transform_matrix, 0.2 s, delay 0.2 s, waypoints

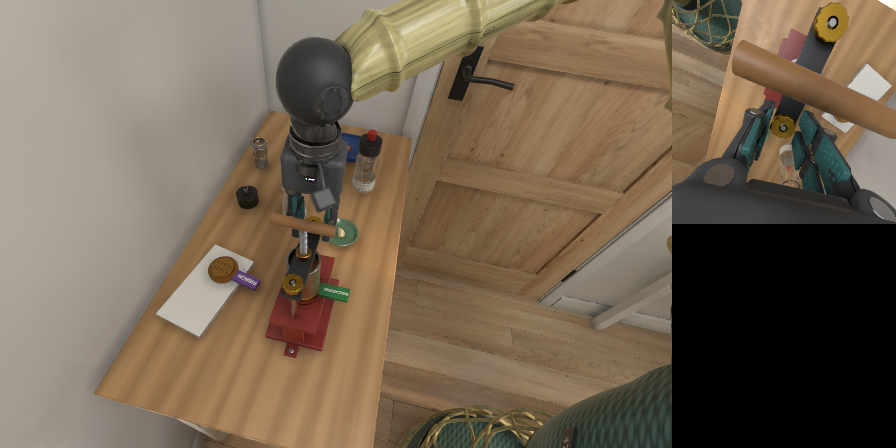R 671 -55 212, 0 0 -100, 91 42 0, 35. Camera 489 228 628, 28 -56 -78, -85 -52 7
matrix: -0.423 0.906 0.000 0.671 0.906 0.423 0.004 -0.055 0.004 0.001 -1.000 0.212; gripper: 0.035

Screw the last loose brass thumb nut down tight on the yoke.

matrix: -0.422 0.907 0.001 0.671 0.907 0.422 -0.005 -0.054 -0.005 -0.001 -1.000 0.212
